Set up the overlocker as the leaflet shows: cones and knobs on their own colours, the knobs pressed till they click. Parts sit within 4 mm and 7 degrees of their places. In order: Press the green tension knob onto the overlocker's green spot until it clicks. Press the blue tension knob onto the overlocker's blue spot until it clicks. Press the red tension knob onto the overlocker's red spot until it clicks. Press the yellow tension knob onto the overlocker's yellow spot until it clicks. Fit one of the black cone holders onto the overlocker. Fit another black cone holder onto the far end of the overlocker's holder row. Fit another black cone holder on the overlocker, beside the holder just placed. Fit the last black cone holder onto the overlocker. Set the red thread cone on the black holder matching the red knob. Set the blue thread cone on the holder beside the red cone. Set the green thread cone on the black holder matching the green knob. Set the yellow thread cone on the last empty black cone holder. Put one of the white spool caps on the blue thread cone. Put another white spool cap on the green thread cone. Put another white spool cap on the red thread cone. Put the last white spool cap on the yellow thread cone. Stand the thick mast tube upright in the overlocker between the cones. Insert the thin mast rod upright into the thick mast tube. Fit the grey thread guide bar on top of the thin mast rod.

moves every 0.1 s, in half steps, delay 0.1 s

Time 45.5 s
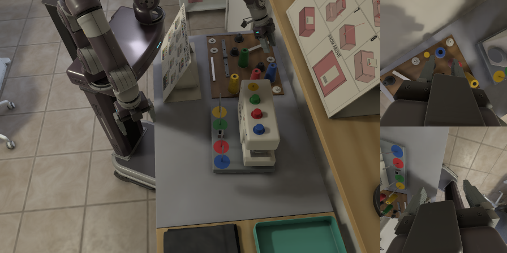C556 R448713393500600500411500454094e419609435 L584756526538588471438501422043e511658539

L543596544497508497500
L536602536499508496500
L524600526501506497500
L513594514501504497500
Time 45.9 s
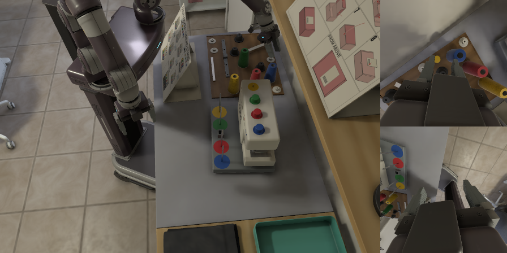C556 R448713393500600500411500454094e419609435 L594775536537587466433500426043e519681546

L506572506501502497500
L500552500
L497526499
hold
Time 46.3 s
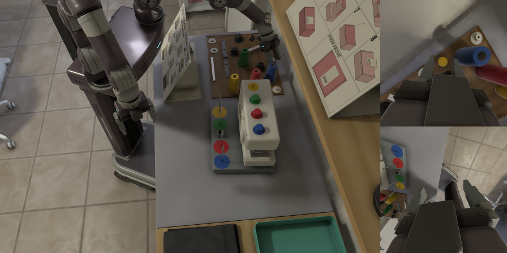C556 R448713393500600500411500454094e419609435 L596790538537587466431500427043e520699548

hold
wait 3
L497498499
L497498497
hold
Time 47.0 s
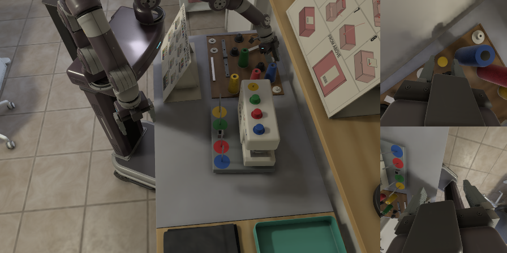C556 R448713393500600500411500454094e419609435 L596792538537587466431501427043e520700547

hold
hold
L500516500
L501532502500502500500
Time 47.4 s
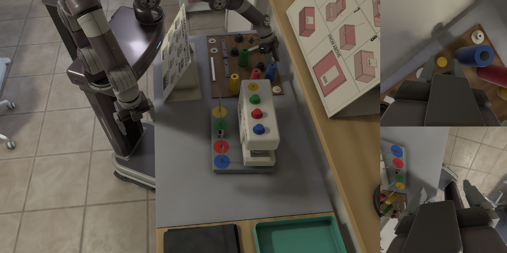C556 R448713393500600500411500454094e419609435 L596792538537587466431501427043e520700547

L499542503
L499536503
L496522499
hold
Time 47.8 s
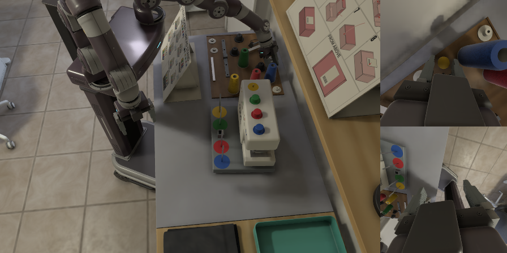C556 R448713393500600500411500454094e419609435 L596800538536587466431501428043e519710547

hold
L498496501500500500474
hold
hold
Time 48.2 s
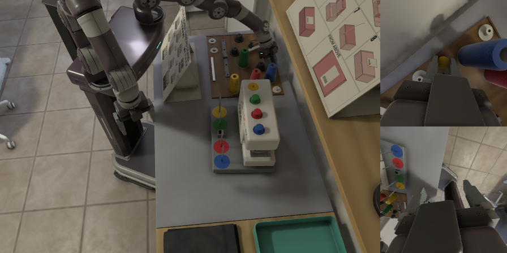C556 R448713393500600500411500454094e419609435 L596800538536587466431501428029e519711547

hold
L497494499
L497474499
L499446498
L498418501
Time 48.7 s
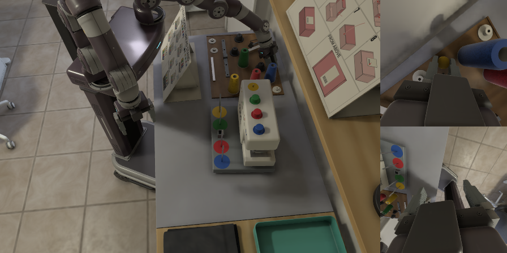C556 R448713393500600500411500454094e419609435 L596799538537587466431501428029e519709547

L495400498
L484392491499498503500
L470394481499494504500
L453404468503488508500
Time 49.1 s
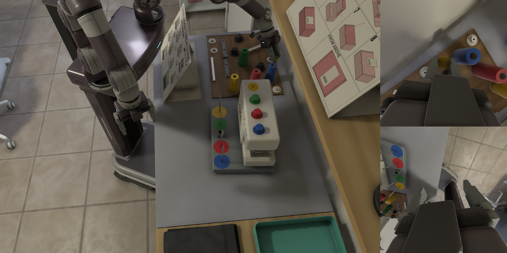C556 R448713393500600500411500454094e419609435 L595780537537586466432501427029e519688547

L440414455506482511500
R497500499 L435426447510478509500
L433432443514476510500
L434436438515474507500
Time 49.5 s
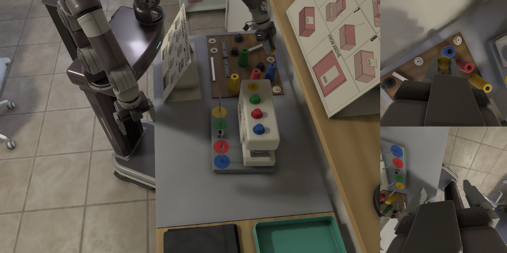C556 R448714393500600500411500454094e419609435 L583761528537590476443502418029e511658537

L438440437517476505500
L444448437511480502500
L451454439504484501500
Re500502500 L457458437499486498500e484440455
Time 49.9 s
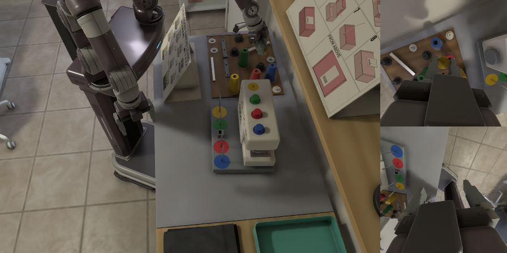C556 R448714393500600500411500454094e419609435 L572750516537592490456508411029e507644527

L457454424493490492500
L456450410485496488500
L455452401483500489500e445468464
Re501498497 L459454396486506490500e440484468
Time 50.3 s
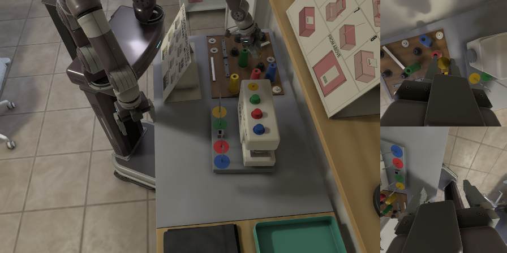C556 R448714393500600500411500454094e419609435 L564741502543590488463506407029e501632519

L464458390490514495500e448490467
L471462385495520498500e464492464
L478470383497522499500e475500460
L485480384497522499500
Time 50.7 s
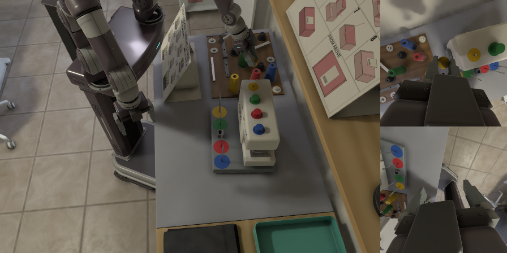C556 R448714393500600500411500454094e419609435 L556732478545587477453501412029e490629510

L492496397498520501500
L496510417500516500500
L500524451500510500500
L500526481
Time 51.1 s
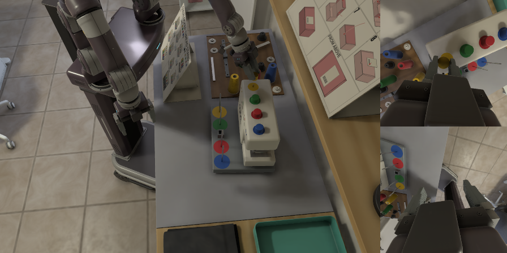C556 R448714393500600500411500454094e419609436 L555732460542587472444501417029e491633504

L499516498
hold
hold
hold
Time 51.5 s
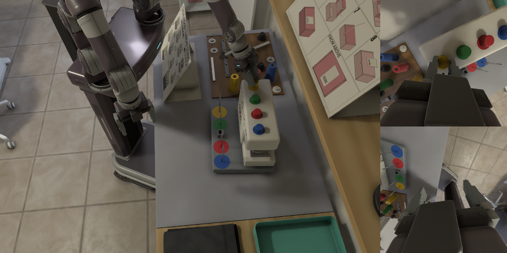C556 R448714393500600500411500454094e419609436 L555736457541587471442501418029e492635502

L498498501
hold
L499500503
L497502503
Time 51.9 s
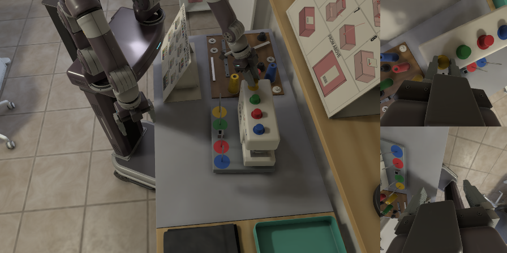C556 R448714393500600500411500454094e419609435 L555736457541587471442501418029e492635502

L497506503
L499510503
L499510503
L499510503
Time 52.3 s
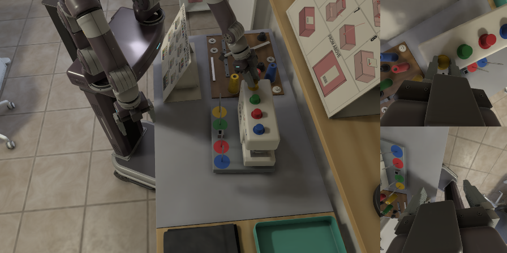C556 R448714393500600500411500454094e419609435 L555737457541586471442501418029e493636501

L499514503
L498518501500500500500
L500512500
L498510501
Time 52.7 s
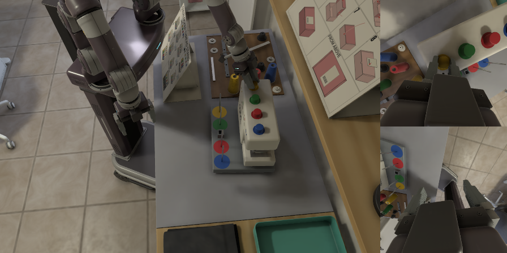C556 R448714393500600500411500454094e419609435 L555740458542586471442501418029e494638501

L498514501
L500518500
L500524500
L500528500
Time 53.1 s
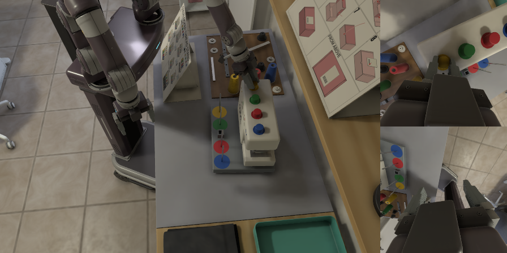C556 R447714393501600500411500454094e419609435 L555740458543586471442501418029e494638501

L500532500
L500536500
L506502498501500502500
L502502499501500504500
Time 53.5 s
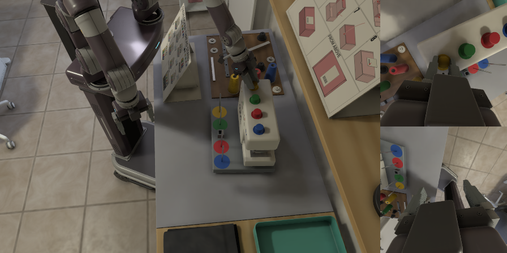C556 R447713393501600500411500454094e419609435 L555740458544585470442501418029e494639501

hold
hold
L503502497500500500500
hold
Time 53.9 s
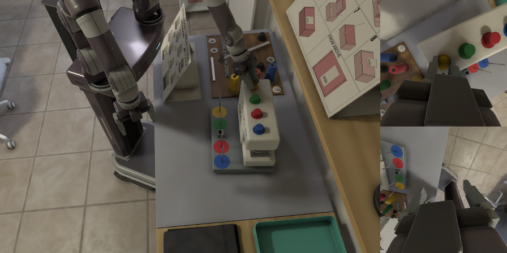C556 R448714393500600500411500454094e419609435 L555740458542586471442501418029e494638501

L500500500
hold
hold
hold
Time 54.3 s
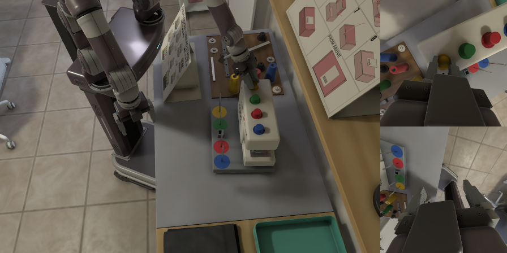C556 R448714393500600500411500454094e419609435 L555740458542586471442501418029e494638501

L499498503
hold
hold
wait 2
L499498503500500500523
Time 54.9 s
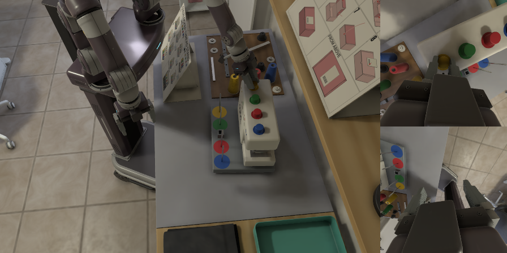C556 R448714393500600500411500454094e419609435 L555740458542586471442501418029e494638501

hold
hold
hold
L491492510
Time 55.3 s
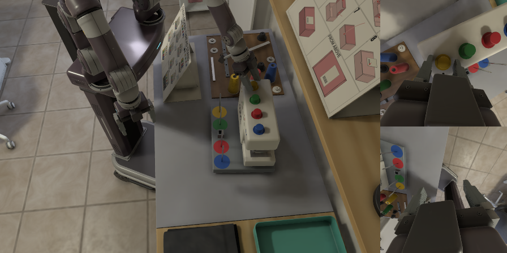C556 R448714393500600500411500454094e419609435 L555740458542586471442501418052e494638501

L476480523501498502500
L467476550501494502500
L465484582500488500500
L474498607499482498500
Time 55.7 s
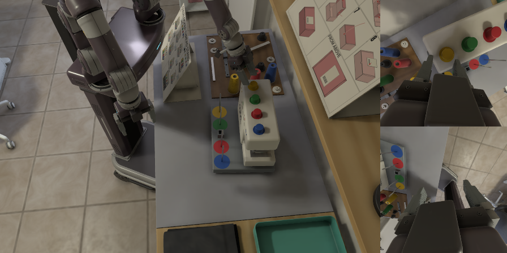C556 R448714393500600500411500454094e419609436 L550737465542586472444500417052e490634504

L484512618499478498500
L493524621502474499500
L498532621502472499500
L502538620501470497500
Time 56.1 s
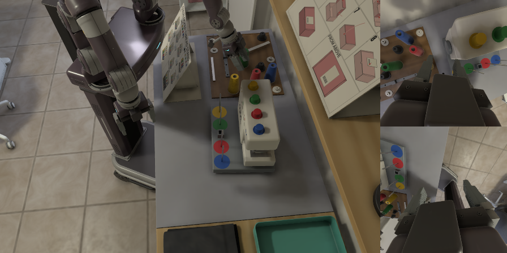C556 R448714393500600500411500454094e419609435 L548741491548585480461500408052e488631516

L502542620499470498500
L501544618499470498500
L500546616501468497500
L502550614501468497500
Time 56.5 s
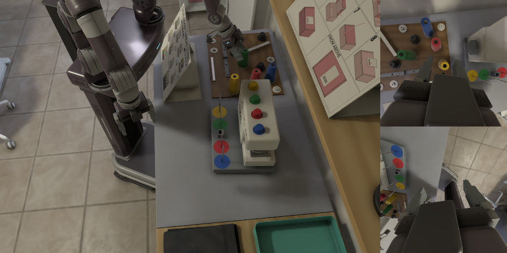C556 R448714393500600500411500454094e419609435 L548749512552585488478499402052e492635523

L501552612501468497500
L498556611501468497500
L498556611503468497500
L498560609501468497500
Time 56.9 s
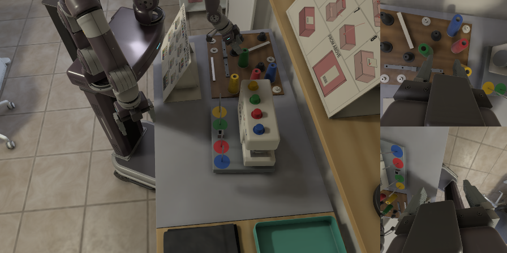C556 R448714393500600500411500454094e419609435 L549760535554584500500499400052e498643533

Re500502500 L497562607501468497500e574554565
L495566601501470497500
L495572601501472497500
L496572592503474497500
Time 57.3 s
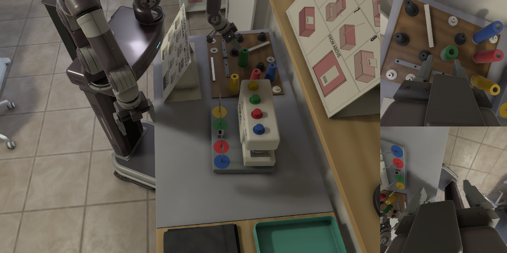C556 R448714393500600500411500454094e419609436 L549774556554583511521499402052e509655546

L495570576504478499500
L494564555502484499500
R497500499 L497552533
L498534513500496500500
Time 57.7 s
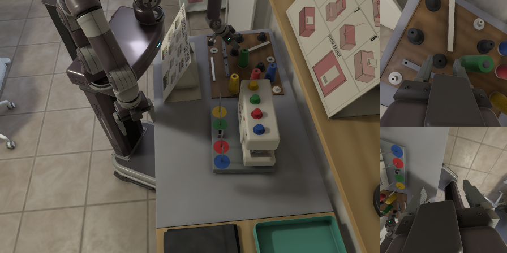C556 R448714393500600500411500454094e419610436 L548788571553583519534500406052e511670557

hold
L497502499
hold
hold
